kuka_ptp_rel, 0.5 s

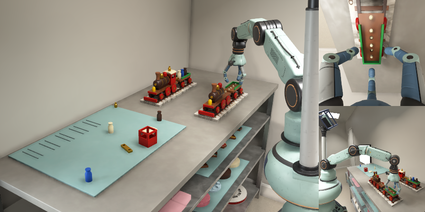R joints 50 57 47 6 73 -21, 423 -516 95, -2 2 -100, 86 -50 -2, 70, tips 0 -43 147, 37 21 147, -37 21 146. Torso joints 286. Base. Camera -189 1202 683, 50 -78 -39, -84 -54 1

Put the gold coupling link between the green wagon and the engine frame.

PTP_REL {A1 0.03, A2 -0.30, A3 -0.12, A4 -0.01, A5 0.42, A6 0.01}
GRIP(96.2)
SET_thumb({thumb_x 0.0, thumb_y -17.5, thumb_z 3.1})
SET_index({index_x 15.9, index_y 9.3, index_z 3.1})
SET_middle({middle_x -15.8, middle_y 9.5, middle_z 3.0})
